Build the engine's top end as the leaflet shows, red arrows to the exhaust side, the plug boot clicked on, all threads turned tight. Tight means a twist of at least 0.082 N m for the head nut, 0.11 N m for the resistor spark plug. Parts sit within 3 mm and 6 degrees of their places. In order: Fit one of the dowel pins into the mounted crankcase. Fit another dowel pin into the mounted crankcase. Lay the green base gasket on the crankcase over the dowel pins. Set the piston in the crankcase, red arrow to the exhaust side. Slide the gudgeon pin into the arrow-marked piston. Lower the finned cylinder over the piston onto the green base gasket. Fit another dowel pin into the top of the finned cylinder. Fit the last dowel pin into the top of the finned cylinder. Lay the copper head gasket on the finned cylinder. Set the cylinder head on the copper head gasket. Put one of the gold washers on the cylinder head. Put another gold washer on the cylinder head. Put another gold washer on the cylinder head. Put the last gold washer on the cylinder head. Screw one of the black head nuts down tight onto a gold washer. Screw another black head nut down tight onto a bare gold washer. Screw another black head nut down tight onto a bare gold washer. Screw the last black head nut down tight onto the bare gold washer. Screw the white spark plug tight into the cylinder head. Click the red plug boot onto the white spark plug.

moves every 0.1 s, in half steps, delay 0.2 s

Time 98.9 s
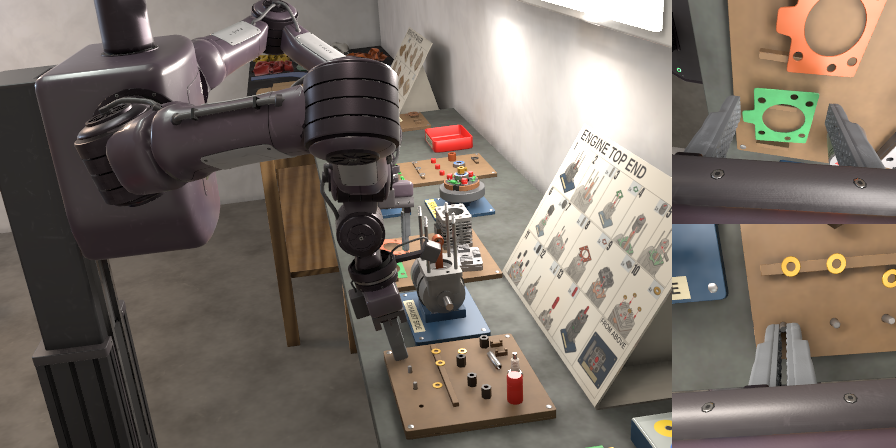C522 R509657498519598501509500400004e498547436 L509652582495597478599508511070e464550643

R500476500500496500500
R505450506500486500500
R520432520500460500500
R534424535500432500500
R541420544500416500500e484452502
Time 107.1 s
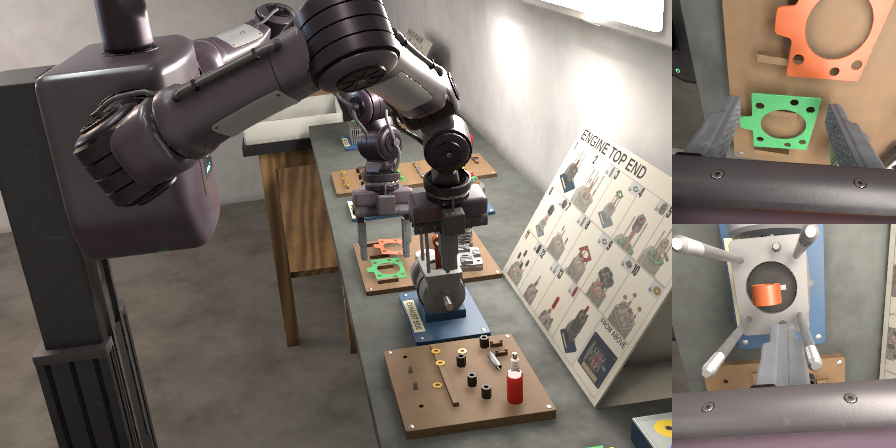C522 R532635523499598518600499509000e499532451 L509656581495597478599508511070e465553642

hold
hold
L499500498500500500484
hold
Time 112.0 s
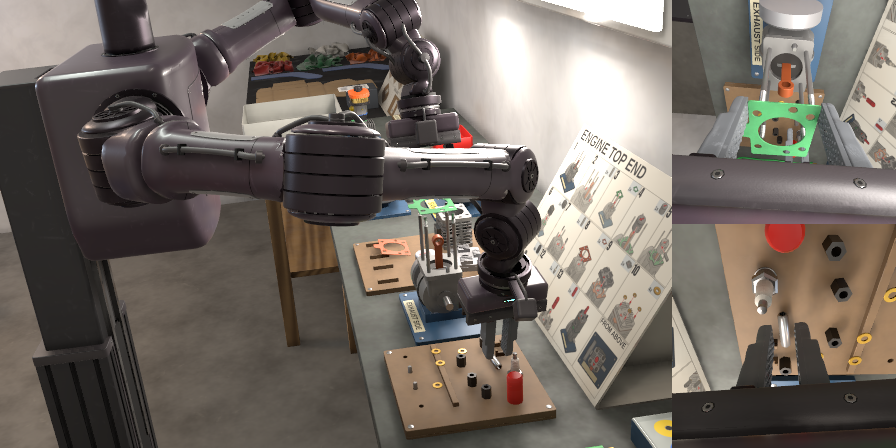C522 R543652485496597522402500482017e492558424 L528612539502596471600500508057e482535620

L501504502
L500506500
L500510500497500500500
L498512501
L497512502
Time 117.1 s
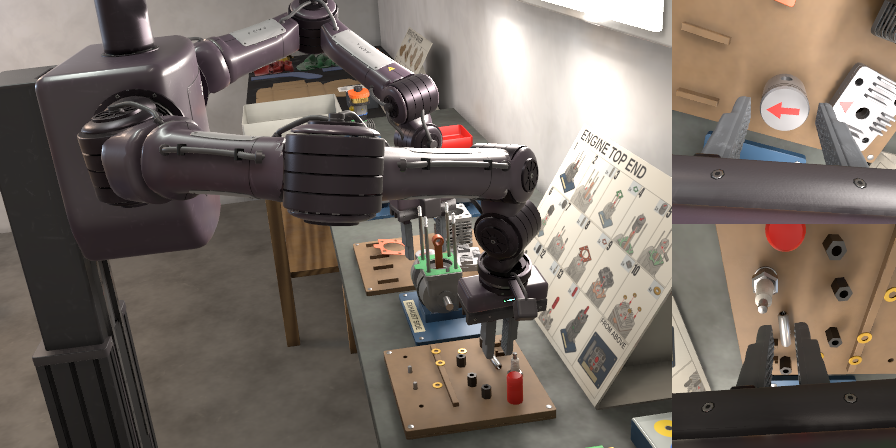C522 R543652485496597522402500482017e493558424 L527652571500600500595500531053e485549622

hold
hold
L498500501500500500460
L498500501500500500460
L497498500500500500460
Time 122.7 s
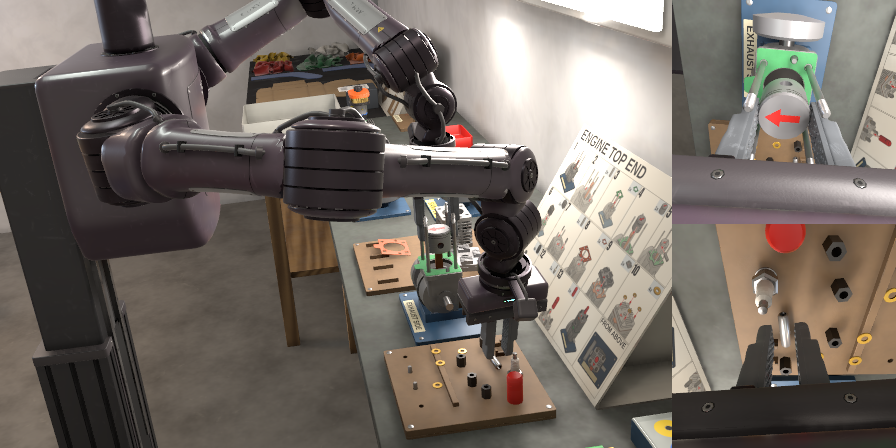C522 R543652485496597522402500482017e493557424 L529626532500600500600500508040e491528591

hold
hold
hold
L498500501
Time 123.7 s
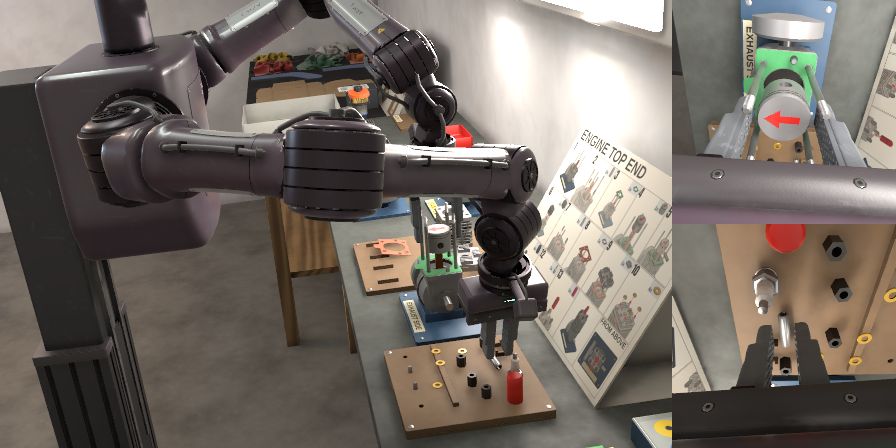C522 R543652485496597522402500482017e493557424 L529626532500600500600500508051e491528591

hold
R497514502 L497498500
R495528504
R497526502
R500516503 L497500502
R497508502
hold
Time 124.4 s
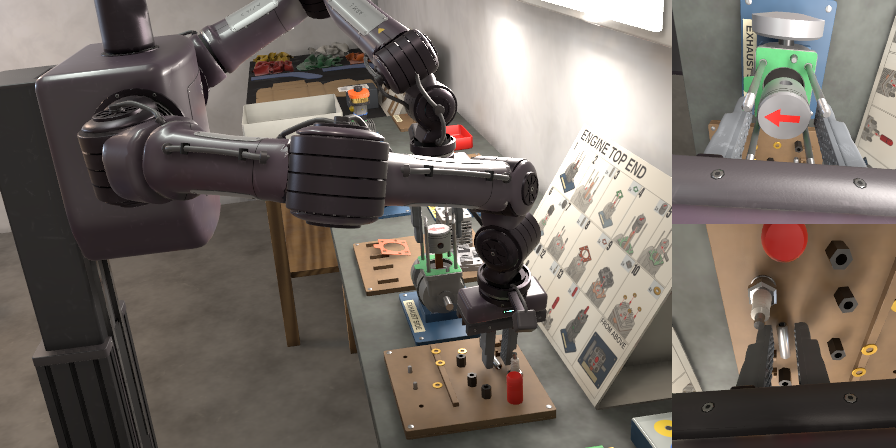C522 R543657485496597522402500482017e493559425 L529626532500600500600500508051e491528591

hold
R498500501500500500483
hold
hold
hold
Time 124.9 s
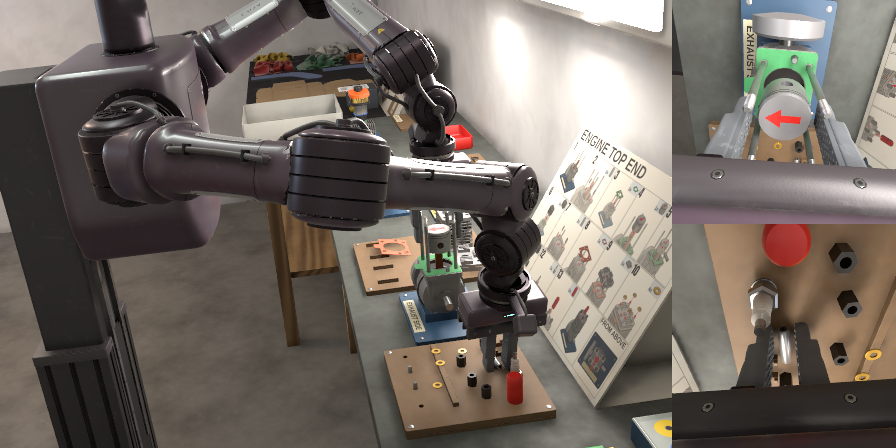C522 R543658485496597522402500482017e494560425 L529626532500600500600500508051e491528591

hold
hold
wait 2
R497476502 L498472501
R493454508500502500500 L498444504
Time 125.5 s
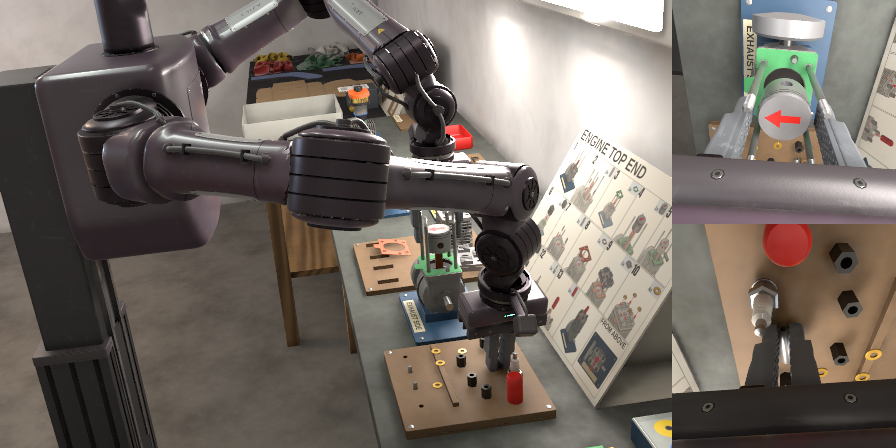C522 R543658485496597522402500482009e494560425 L529626532500600500600500508051e491529591

R485438527499504498500 L496428508
R473434543499504498500 L498426517500500500521e477464503
R470430556500506500500 L506440548e475468519
R467430563501506502500 L515462579
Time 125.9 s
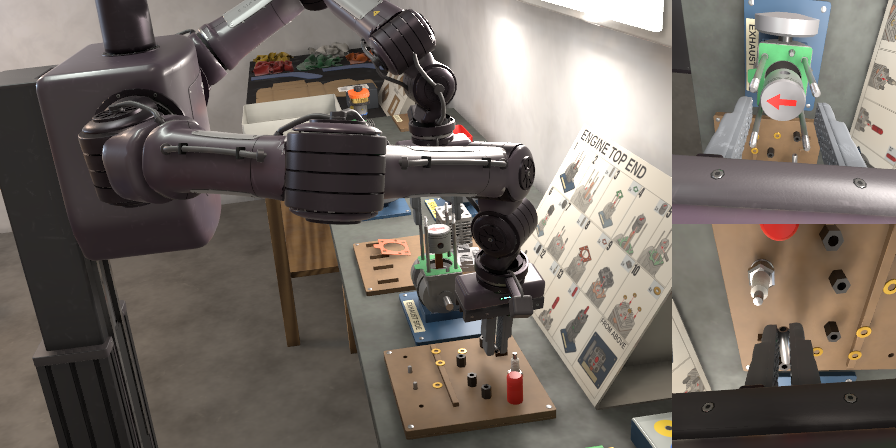C522 R542650488497597522401500484009e493557424 L529617532500600500600500508051e488524592

R468430567500506500500e513470528 L520492595
R468434567500506500500e513470528 L520518598
R472450562500506500500e516482531 L517534592
R478470557e519488538 L517542588
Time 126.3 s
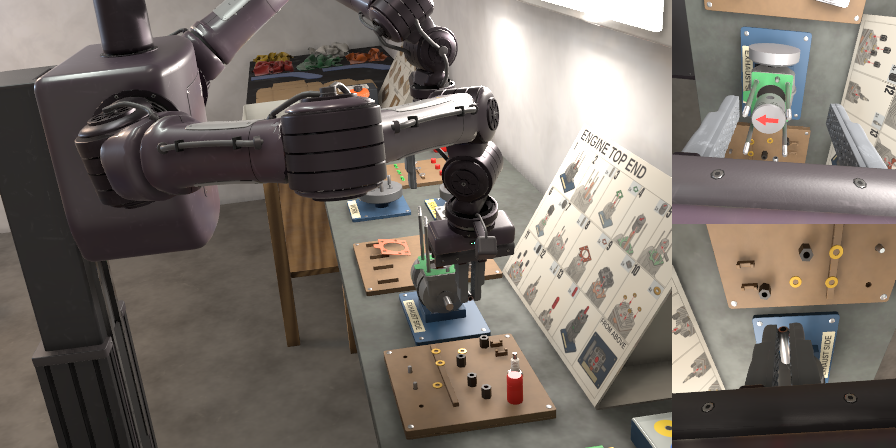C522 R535634501498597522401501488009e494551427 L533608547500600500600500508072e483519601

R485492549501502502500 L515546586
R493506540 L517546588
R495506524 L518546587e500538540
L518544587e502542539
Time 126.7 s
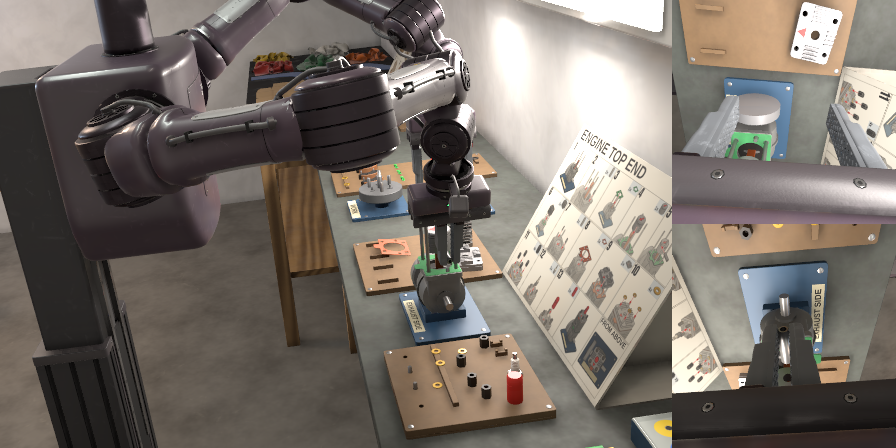C522 R531627513498597522400500491009e497548433 L537617567499600500600501508072e481523612

L515544586e499546538
R499500498 L514544585e500546533
L514544578e502548526
L512542566e503542518
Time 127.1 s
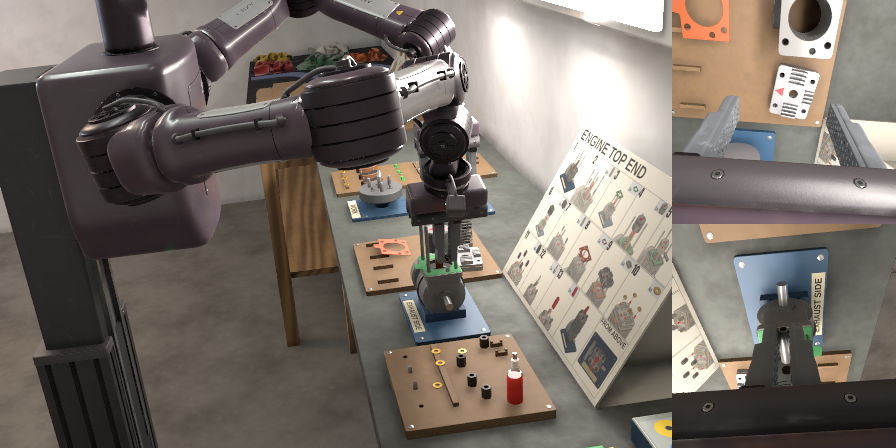C522 R530628517498597523400500491009e498548435 L542627587500600500600500508072e480532621

L507542540
L502536516
L498518501
L498504497
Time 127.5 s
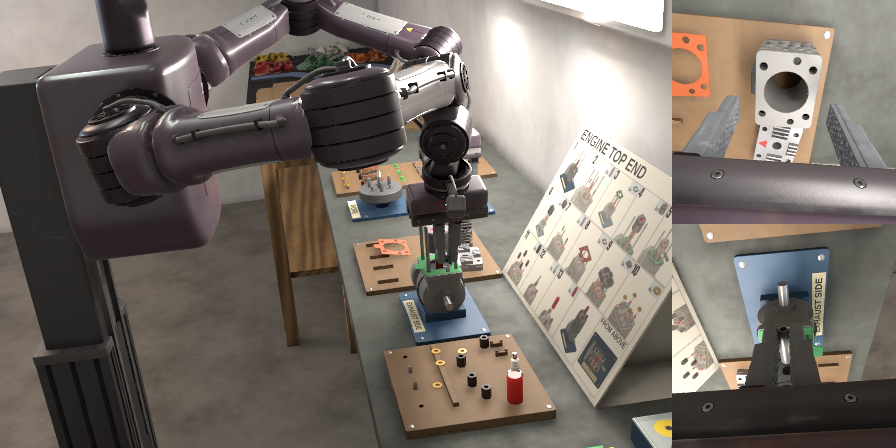C522 R530628517498597523400500491009e498548436 L544638601499600500600501508072e479540626

hold
hold
hold
hold
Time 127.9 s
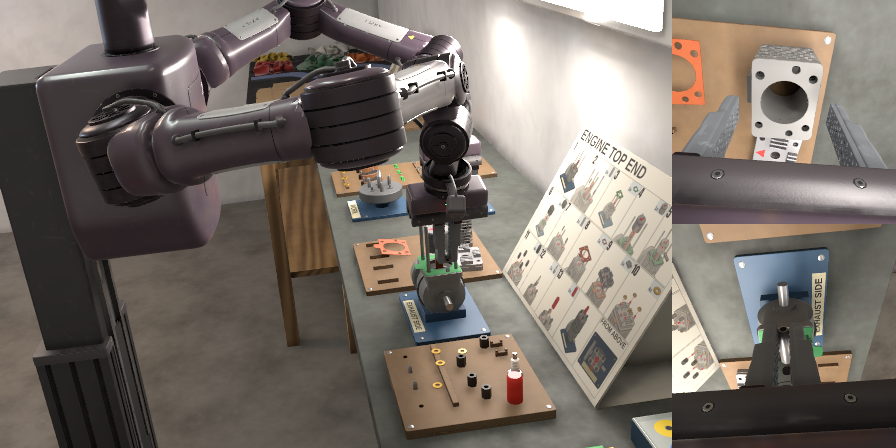C522 R530628517498597523400500491009e498548436 L545640601500600500600500508072e480542626

R498498497
L498496497
R498500497
L498498497
hold
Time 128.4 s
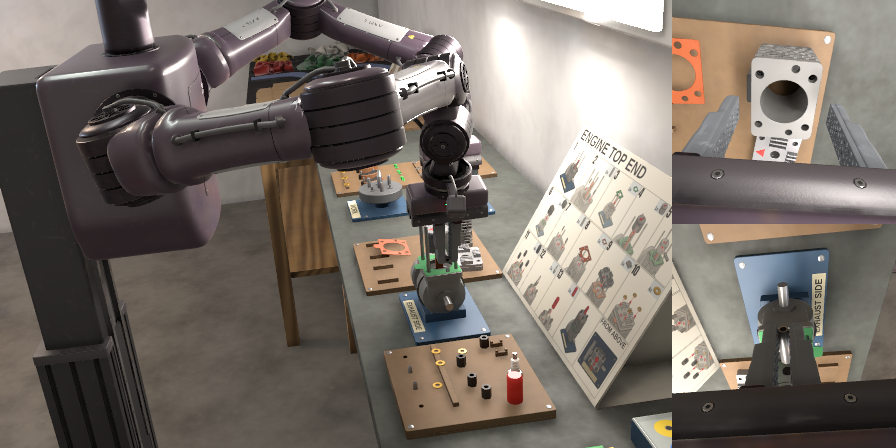C522 R530628516498597523400500491009e498548435 L545640601500600500600500508072e480542626

hold
R498496507
R497492512
R497494512
R497496512
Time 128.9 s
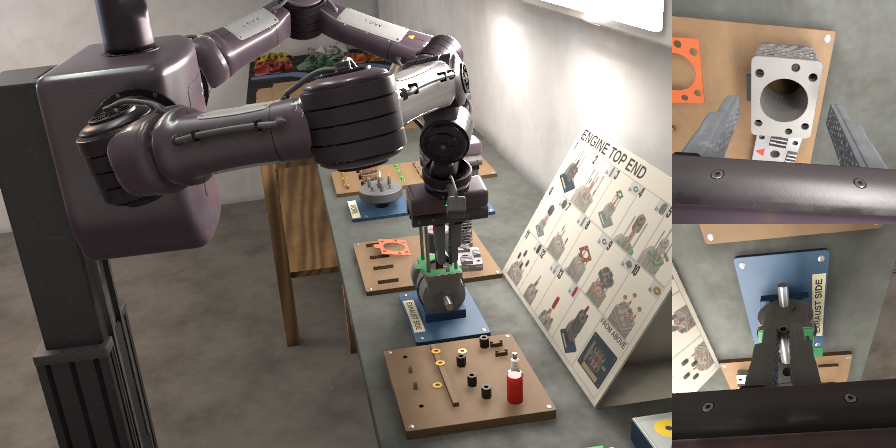C522 R530628517498597523400500491009e499548436 L545640601500600500600500508072e480542626

R497498510
R496500508
hold
hold
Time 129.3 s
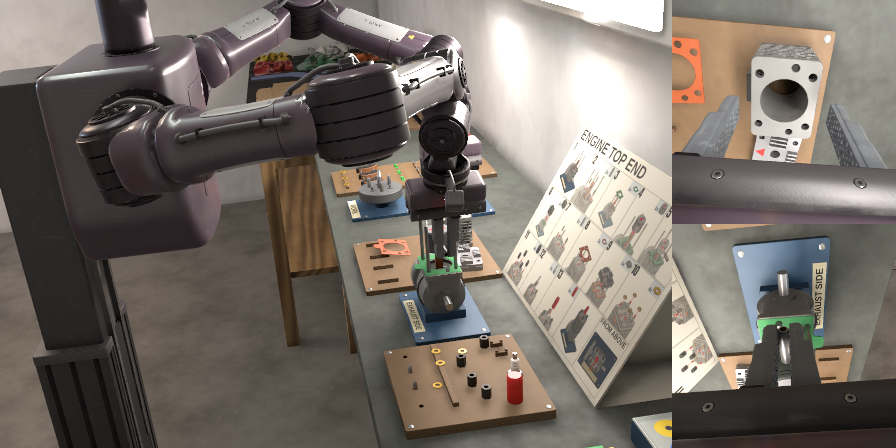C522 R530628520498597523400500491009e500548438 L545640601500600500600500508072e480542626

hold
R498498504
R496498511
R495498514
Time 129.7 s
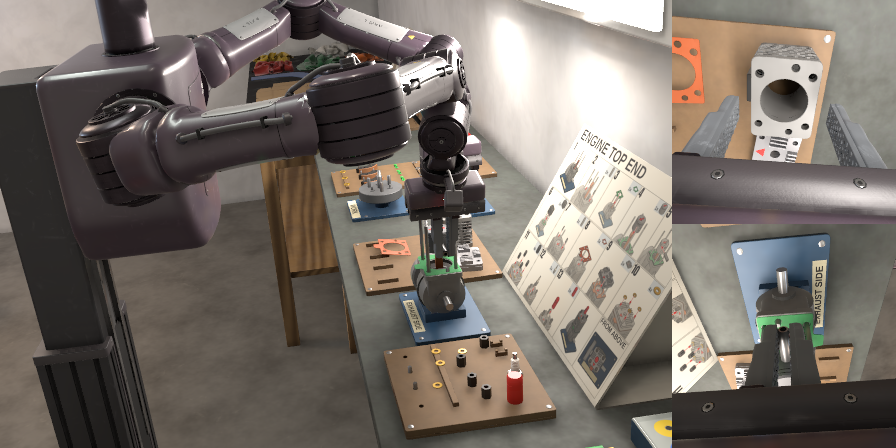C522 R530628521498597523400500491009e500548439 L545640601500600500600500508072e480542626

R497498512
hold
hold
hold
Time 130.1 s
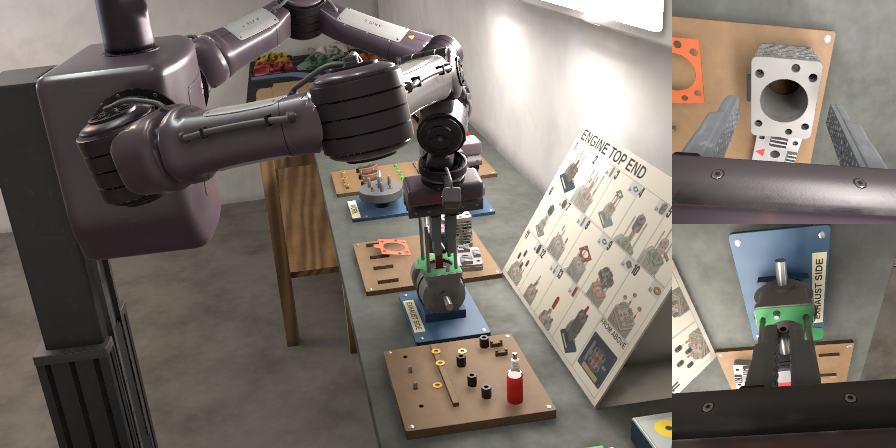C522 R530628523498597522400500491009e501548441 L545640601500600500600500508072e480542626

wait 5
R496498498500500500510
R496498498500500500506
hold
R499498498
R500498493508500501500
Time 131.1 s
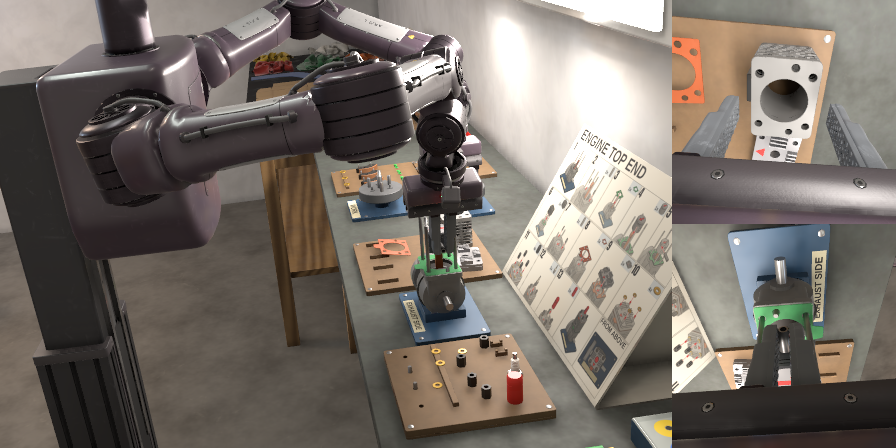C522 R530628524498597522400500492013e501548441 L545640601500600500600500508072e480542626

R499500483524500502500
R499502476532500503500
R498502471532500503500
R499500478524500502500
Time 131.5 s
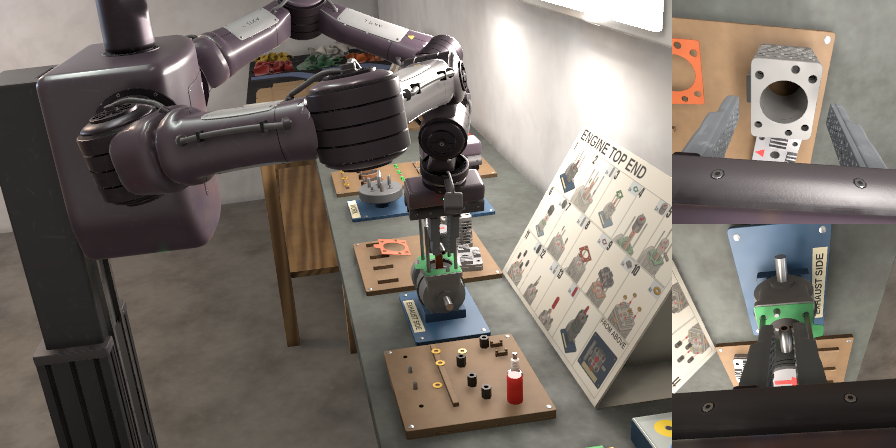C522 R530628523498595530400500491015e499551435 L545640601500600500600500508072e480542626

R500498493513500500500
R498498501
hold
hold
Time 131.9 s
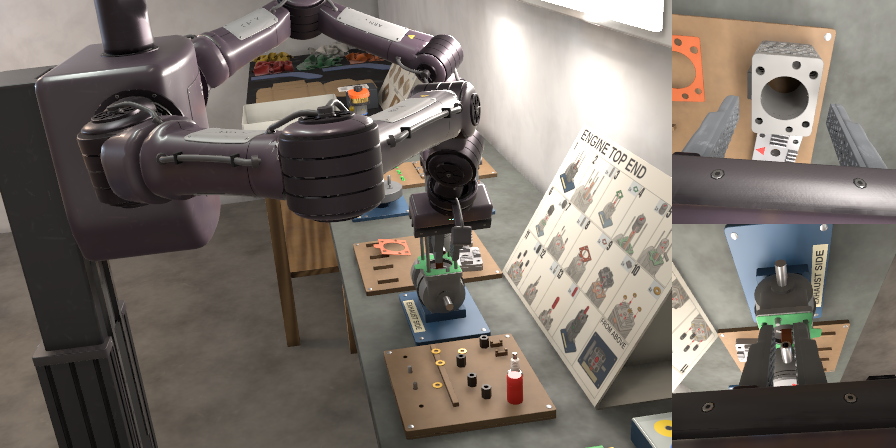C522 R530628518496588547400501491015e492556423 L545640600500600500600500508072e480542626

R499498498500500500486
hold
hold
R497500500
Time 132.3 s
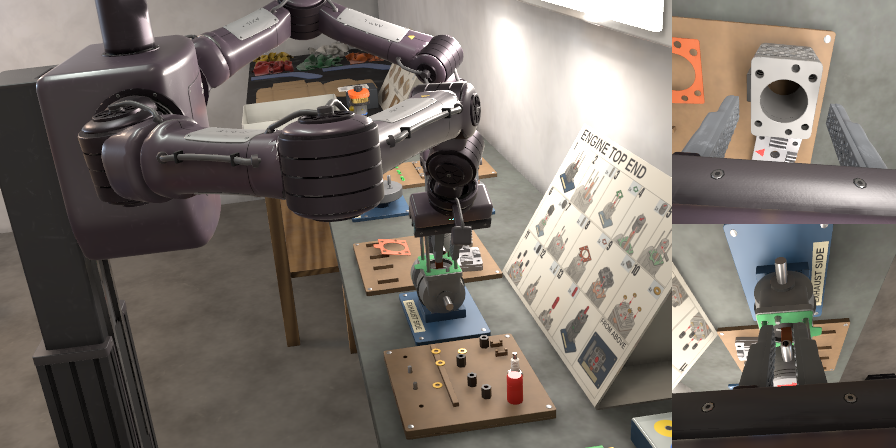C522 R530628518496588547400500491015e492556423 L545640601500600500600500508072e480542626

hold
hold
R497498502
R494498509
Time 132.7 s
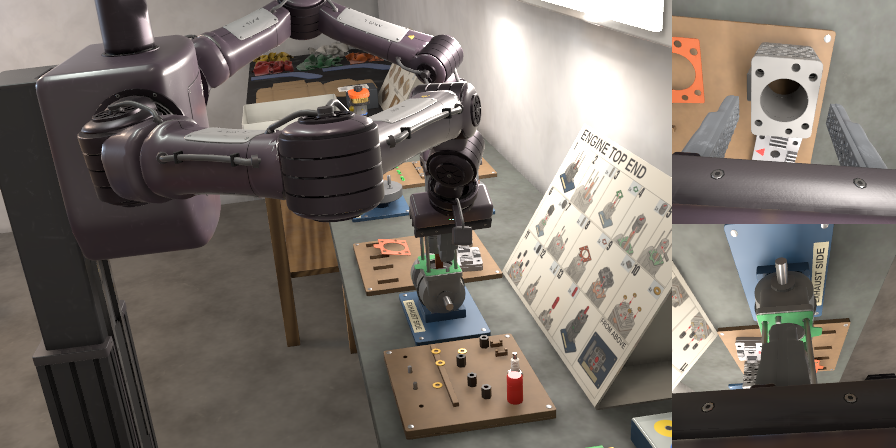C522 R530628518496588547400500491000e492556423 L545640601500600500600500508072e480542626

R495500514
R497500515
R498498517
R496498518e511492517
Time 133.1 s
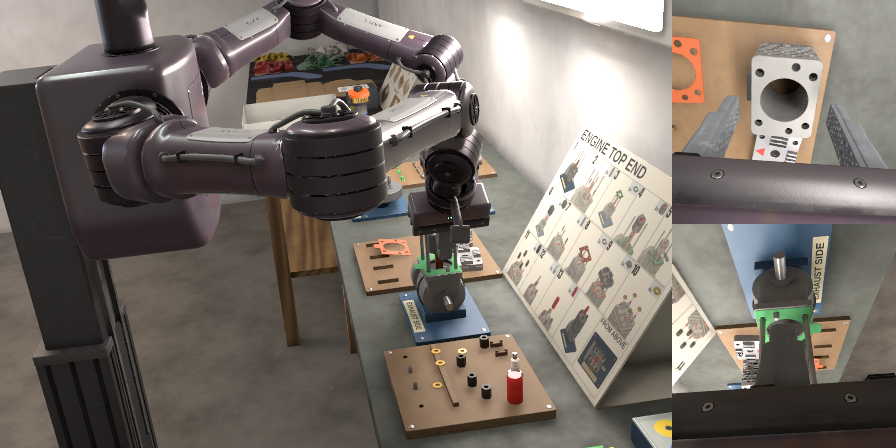C522 R530628521496588547400500491000e493557425 L545640601500600500600500508072e480542626

R496500518
R495502519
R495502519
hold
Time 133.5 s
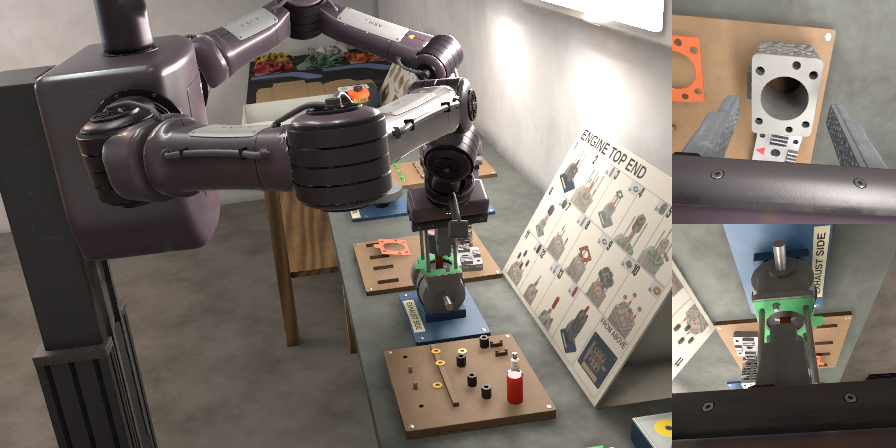C522 R530628523496588547400500492000e494555427 L545640600500600500600500508072e480542626

hold
R496504511
hold
R496504505
R496504498
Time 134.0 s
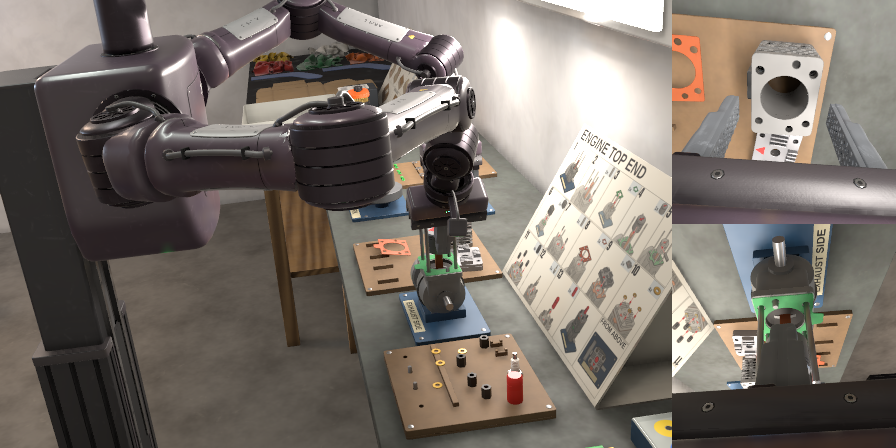C522 R530627524496589546400500492000e495555428 L545640600500600500600500508072e480542626

R496506498
R497506502
R496508508
R495508514
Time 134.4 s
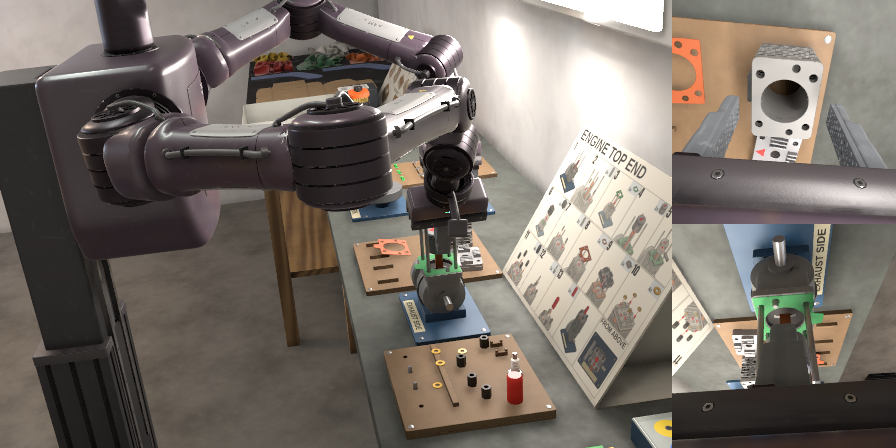C522 R530627524496588547400501491000e495555427 L545640601500600500600500508072e480542626

R495508516
R496510521
R494510522
hold
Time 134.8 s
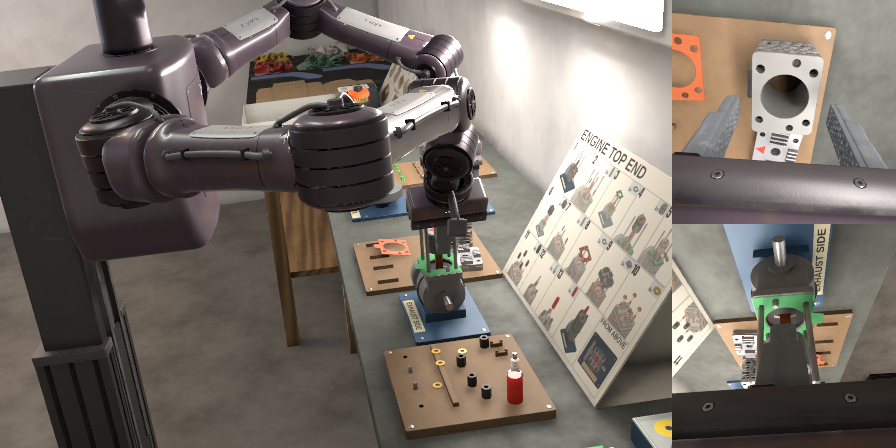C522 R530627524497588547400500492000e495555428 L545640600500600500600500508072e480542626

hold
hold
hold
R495508506
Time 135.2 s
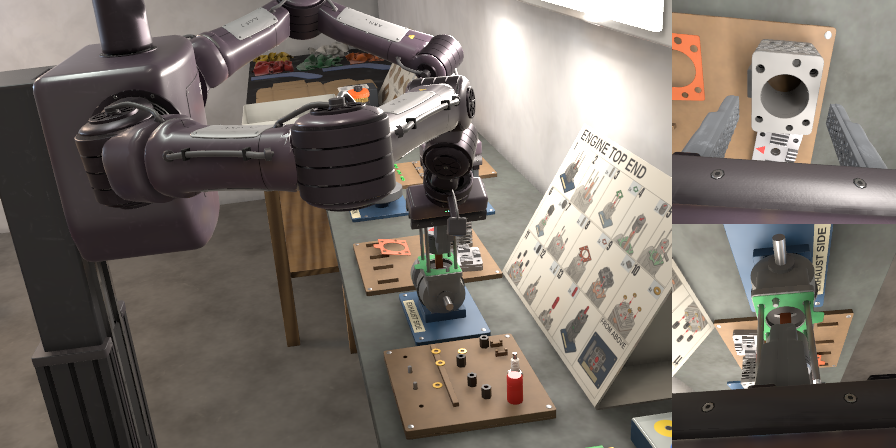C522 R530627524497589546400501492000e496555429 L545640600500600500600500508072e480542626

R496506495501498502516
R497504482
R499502476
R498500481
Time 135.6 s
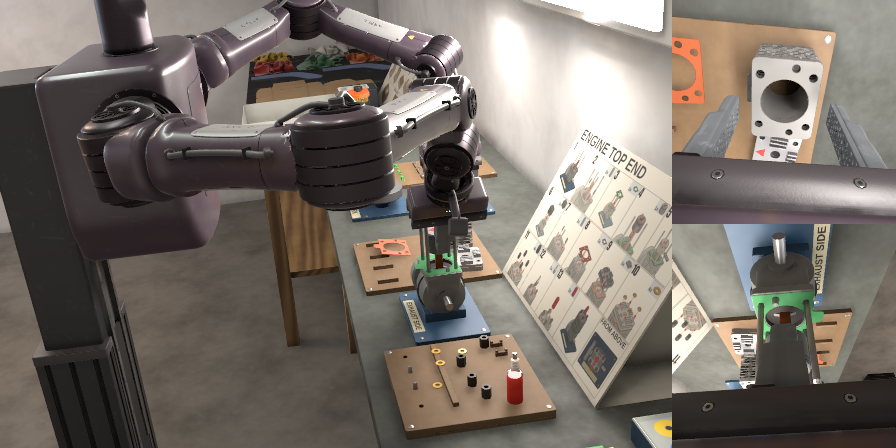C522 R530627524496588547400500491000e495555428 L545640601500600500600500508072e480542626

hold
hold
hold
hold
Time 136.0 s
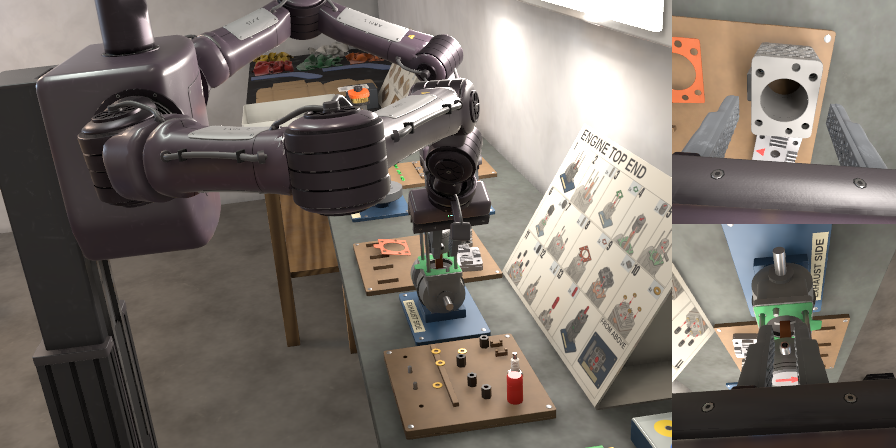C522 R530628521496588547400500491016e494556426 L545640601500600500600500508072e480542626

hold
hold
R497504500
R497508500500500500484
R497506500
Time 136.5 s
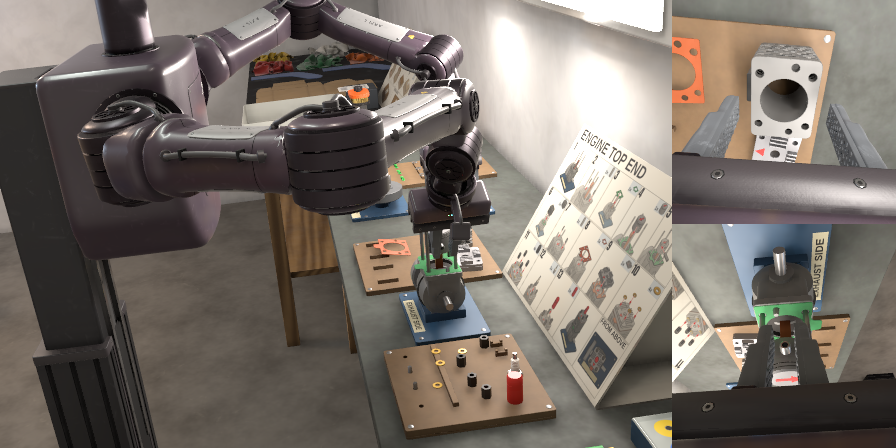C522 R530628521496588547400500491016e494556425 L545640601500600500600500508072e480542626

hold
hold
R497500500
hold
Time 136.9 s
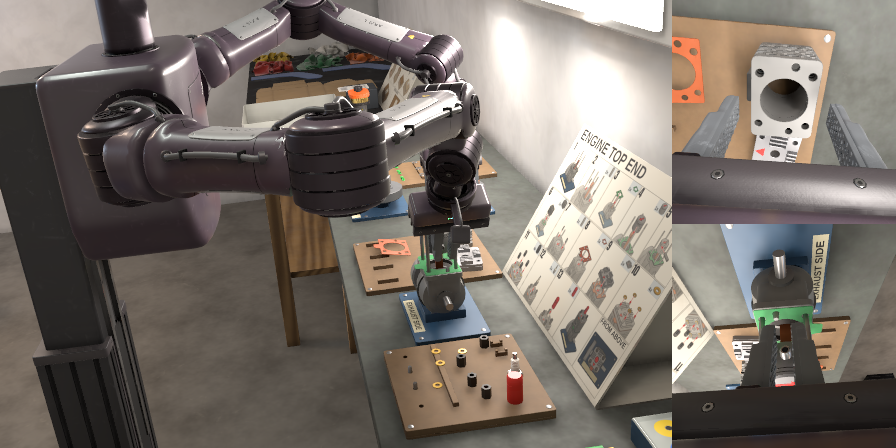C522 R530629521495588547400500491005e494556426 L545640601500600500600500508072e480542626

hold
R498498504
R497498510
R497500512
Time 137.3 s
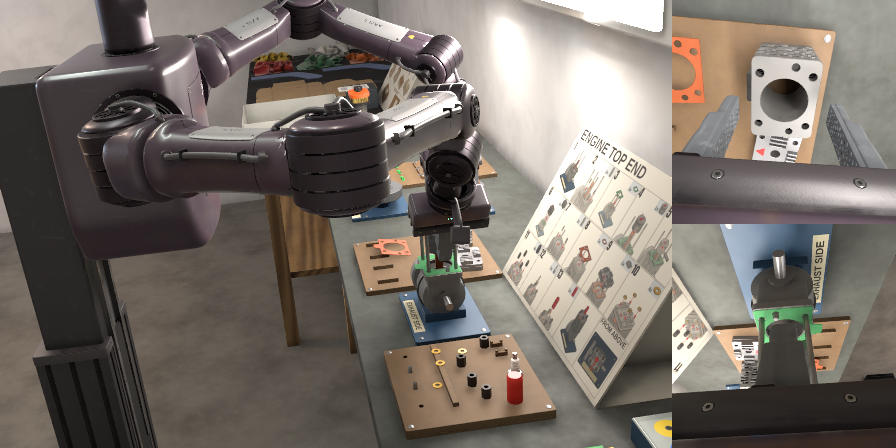C522 R530629521495588547400500491000e494556426 L545640601500600500600500508072e480542626

R497500512
R497500512
R496498511
R496498505
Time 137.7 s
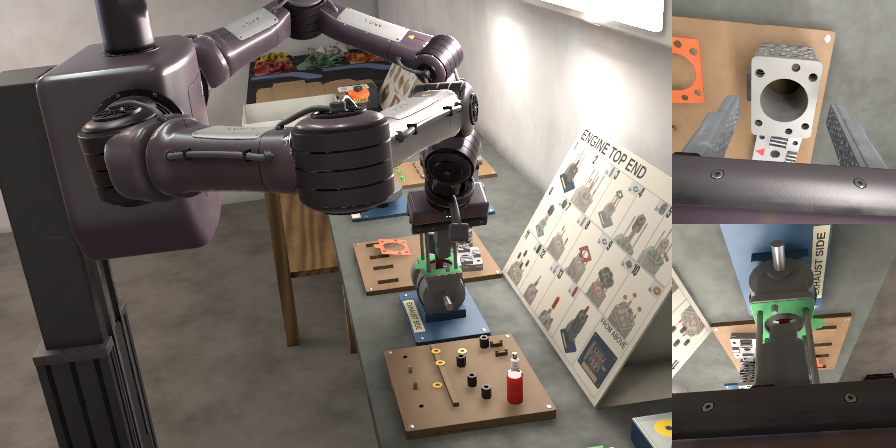C522 R530629524495588547400500491000e495557427 L545640601500600500600500508072e480542626

hold
hold
L497516500
L497534502
L497536502e508532501
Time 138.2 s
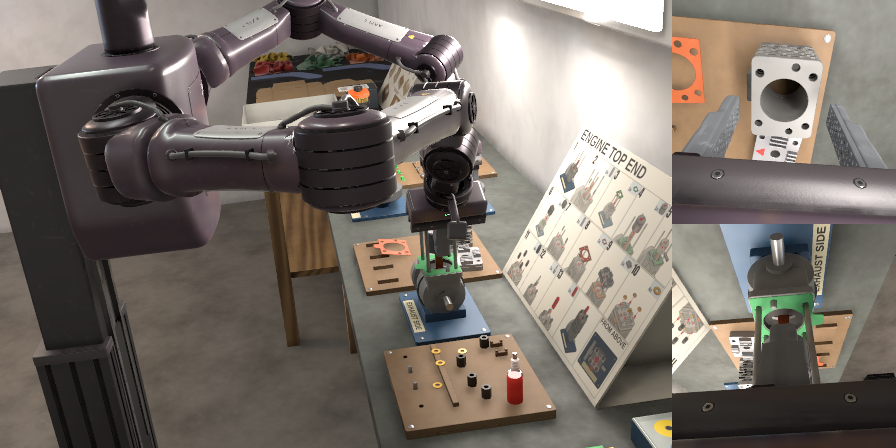C522 R530629525496588547400500491000e496557428 L545640601500600500600500508072e480542626

L497524500e505530504
L497512500e506516498
Le507504492
L498498497
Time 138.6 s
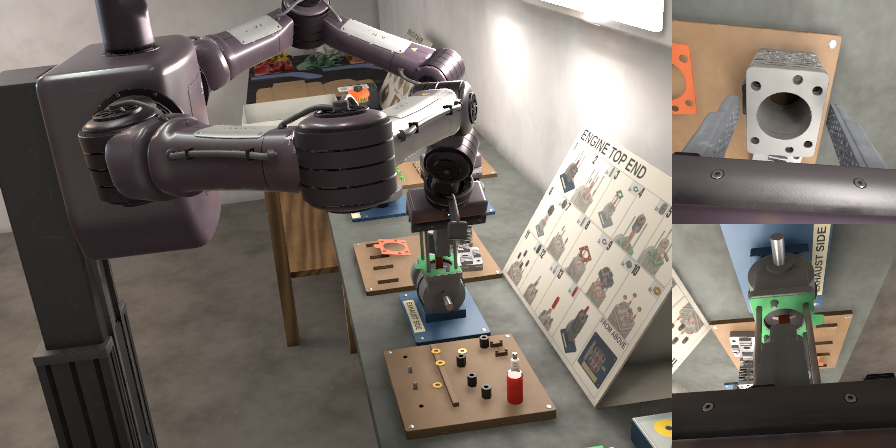C522 R530629525495588547400500491000e496557428 L545647601500600500600500508072e481547627

L496498498499498498460
L497498500499498498460
L497498500500500500460
hold
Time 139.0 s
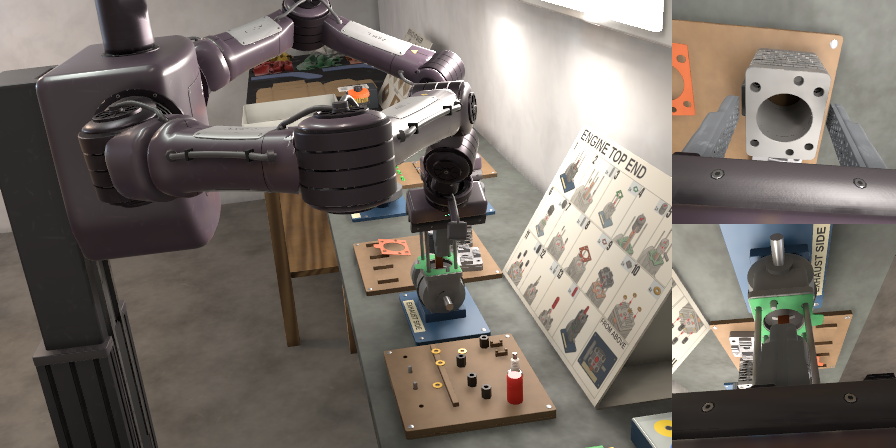C522 R530629525495588547400500491000e496557428 L545648601500600500600500508072e481547627

hold
L497498500500500500460
L497498500500500500490
L497498500502500499490
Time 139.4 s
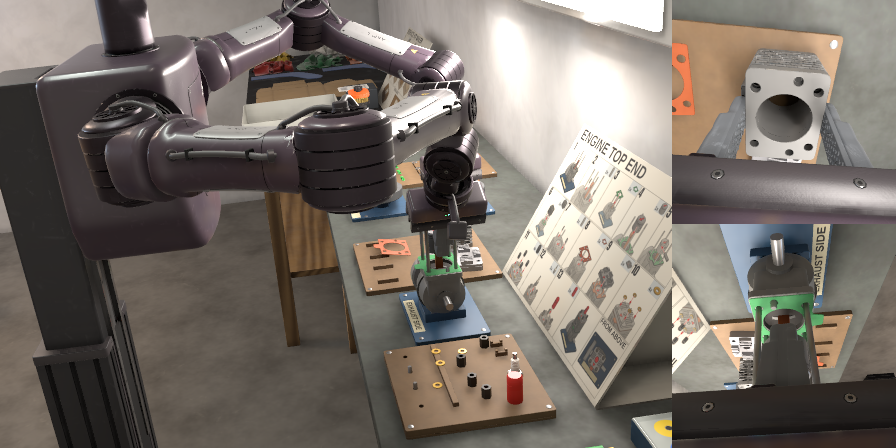C522 R530629525495588547400500491000e496557428 L545648601500600500600500508057e481547627

L497498500502500499490
L497498500500500500500
hold
hold
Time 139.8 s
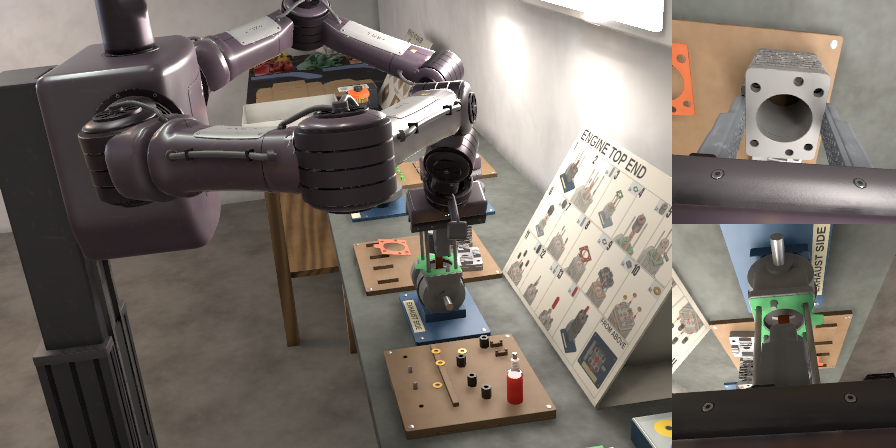C522 R530629525496588547400500491000e496557428 L545648601500600500600500508057e481547627

hold
hold
R500488477 L498476497
R498478454499496498518 L497452492
R485490434492472496500e485478481 L493434470
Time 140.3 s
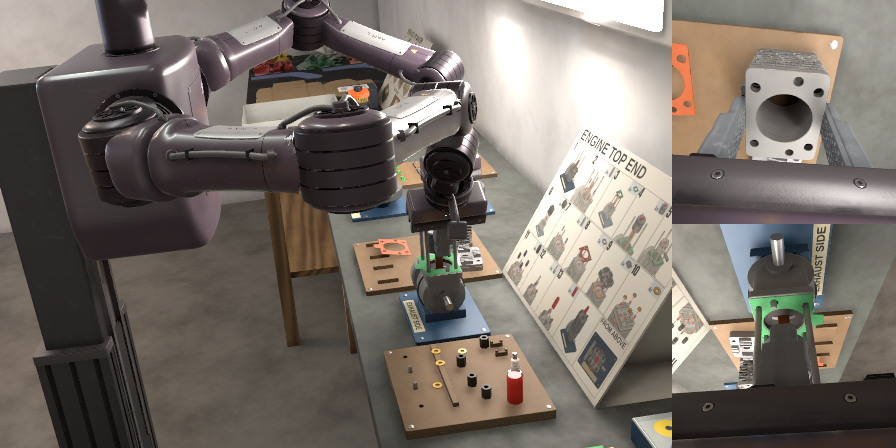C522 R530629525495588547400500491000e496557428 L545648601500600500600500508057e481547627

R469514423484446495500e497468502 L486428448
R462530421478428491500 L484426437
R458538419476416488500 L482428431
R460540417478412484500 L481428429e507456467
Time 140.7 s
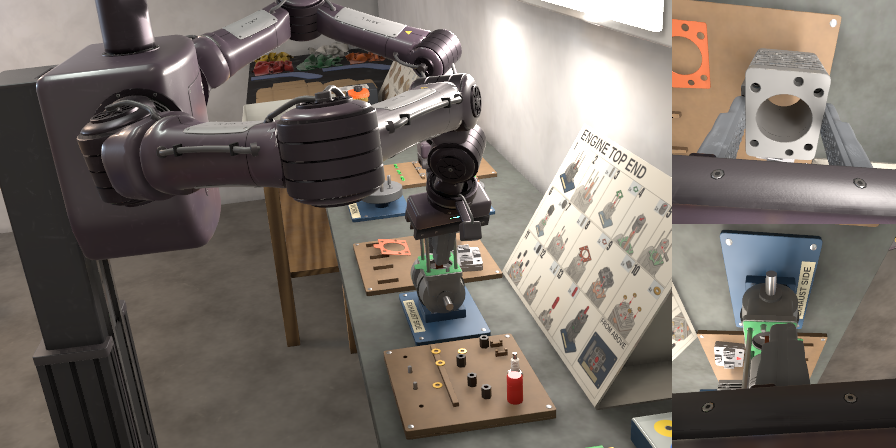C522 R527628512489591539405501470000e492552424 L543635595500600500600500508057e479542627

R463540418480412480500 L484426429e506444458
R463540418483412478500 L483426428e504440452
R464540419488414474500 L480428427e501446452
R468540429493420475500 L480428427e498446448
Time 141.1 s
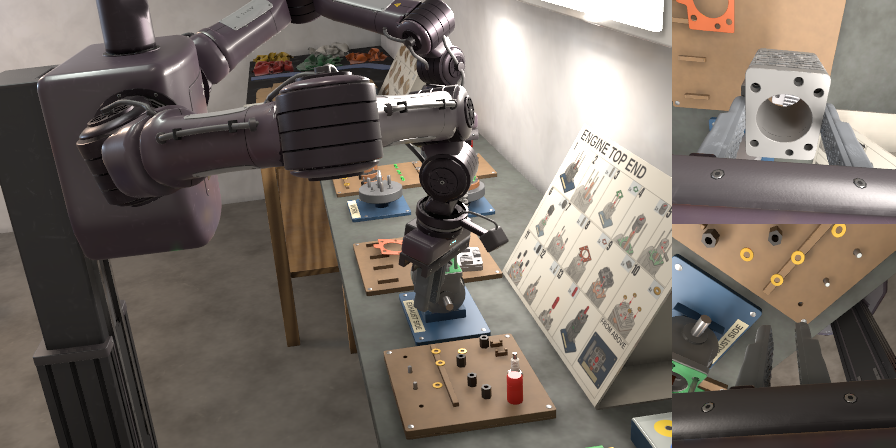C522 R519637495483598513443501418018e492547425 L540620580500600500600500508057e480532621

R472538441496430478500 L480432425e499452446
R482538463498456487500 L481442419e498454438
R492536486499482496500 L480454415e503464438
R499522498500494497500 L479464410e508476438
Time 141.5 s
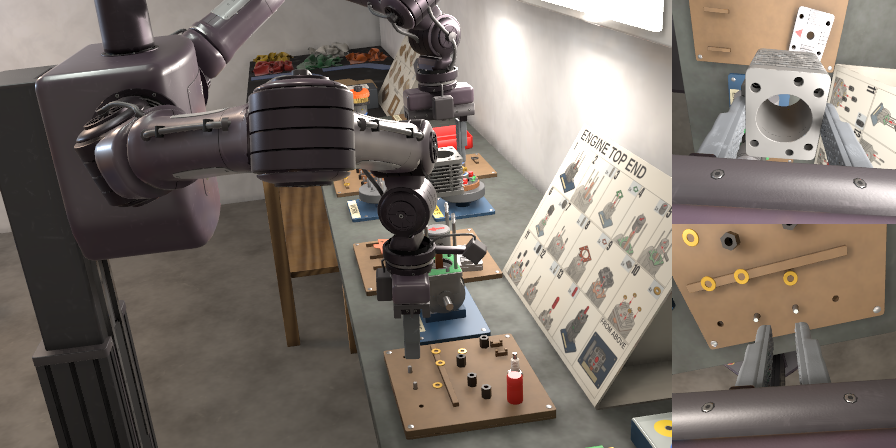C522 R512646479498600500500500400018e486547417 L536605564500600500600500508057e479520611

L478474409e505478434
L478482411e505484434
R496498501 L479492423e509496443
L485512451e515508466
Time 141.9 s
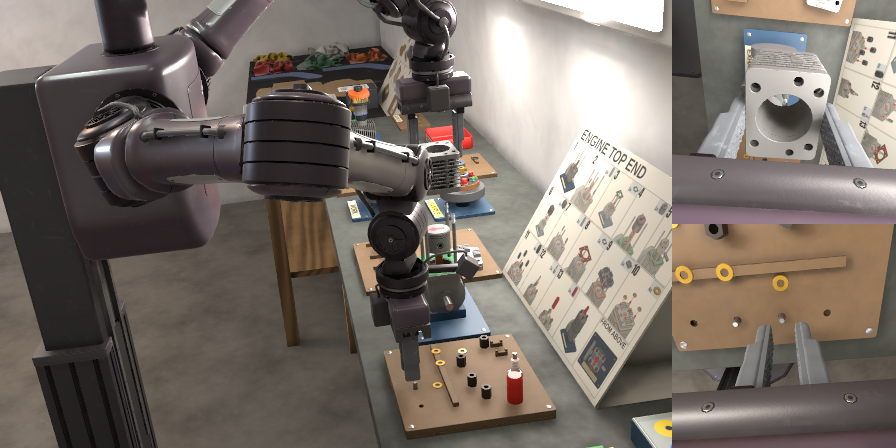C522 R511652477501600500509500400018e485549416 L532597543500600500600500508057e479513597

L492526483
L497520502
hold
hold
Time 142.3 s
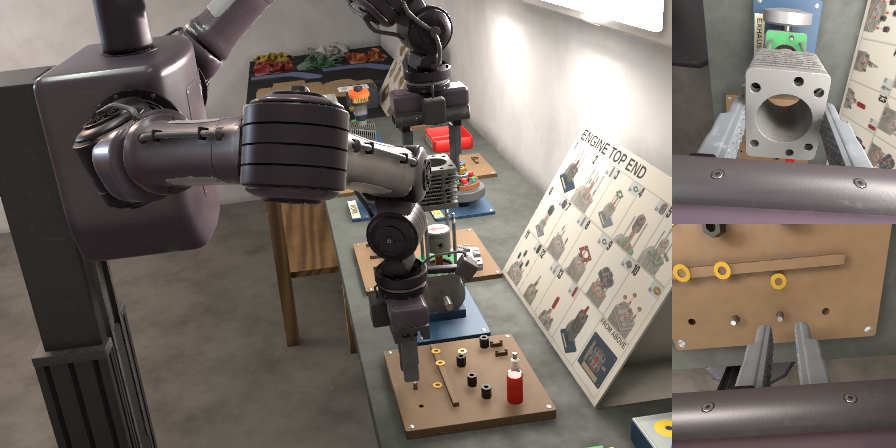C522 R511652476501600500508500400018e485549416 L529599531500600500600500508057e481513590

hold
hold
R498498501
R501498504 L498498504
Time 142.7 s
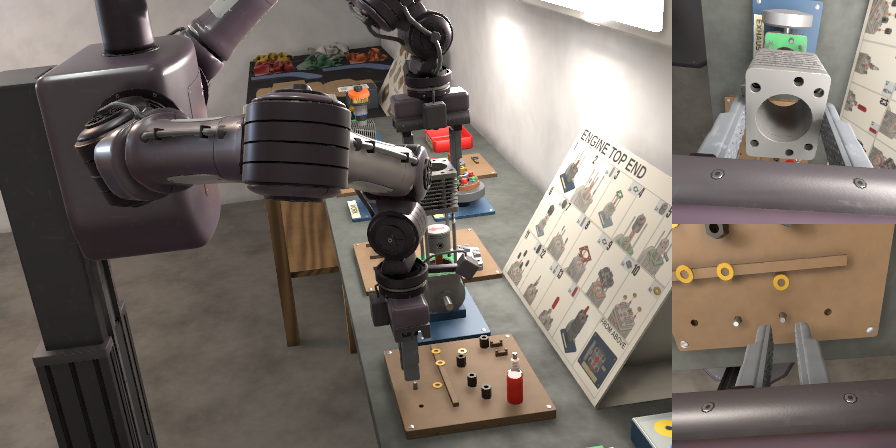C522 R511652477501600500508500400018e485549416 L529600532500600500600500508057e481514590

L498498507
R498498504
hold
hold
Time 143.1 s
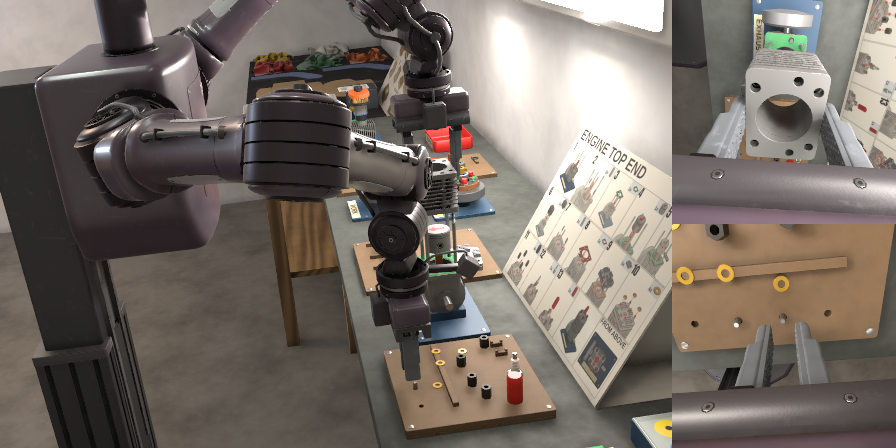C522 R511652477501600500508500400018e485549417 L529600532500600500600500508057e481514590

hold
L498502501
L498508501
L497510502
L497508502
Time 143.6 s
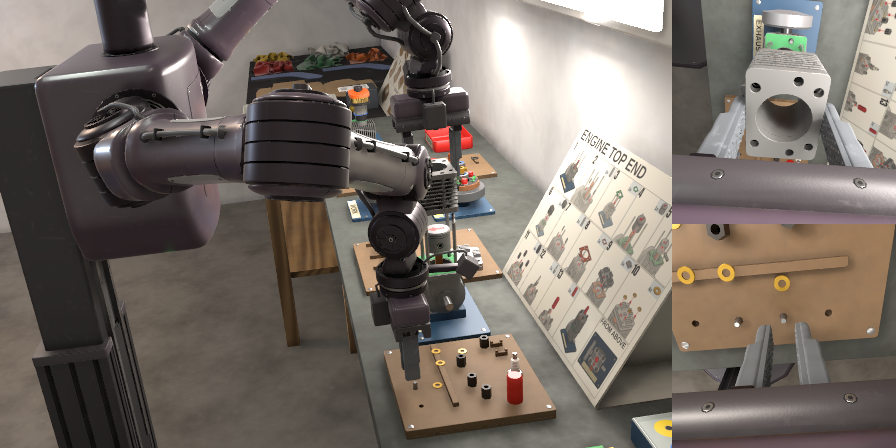C522 R511652477501600500508500400018e485549417 L529601532500600500600500508057e482514590

hold
hold
hold
L497512502
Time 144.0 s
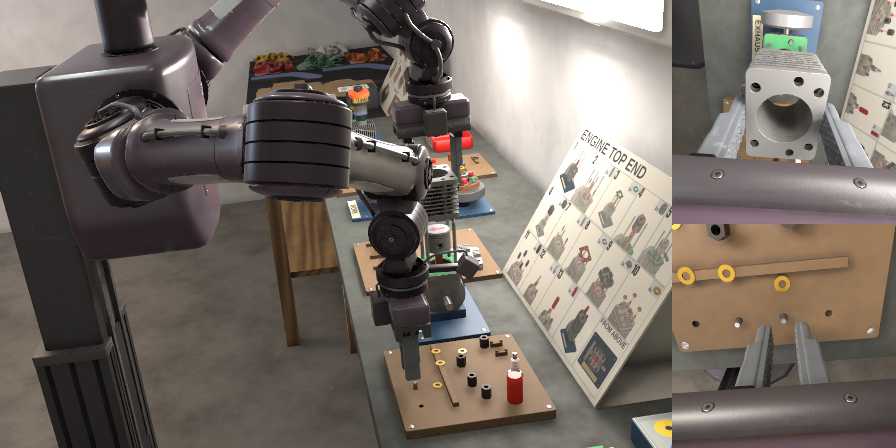C522 R511652477501600500508500400018e485549417 L529603532500600500600500508057e482515590

L497528502
L497530502
L497524502
L497518502
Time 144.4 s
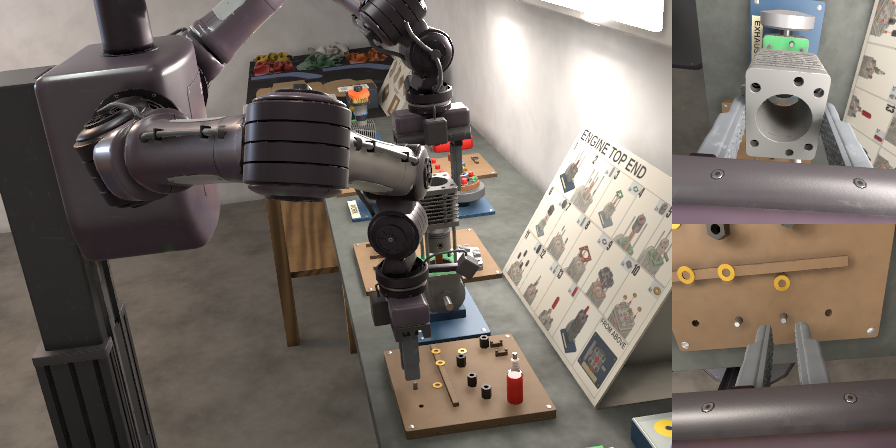C522 R511652477501600500508500400018e485549417 L529607532500600500600500508057e484517590

L497512502
L496506501
hold
L498496501
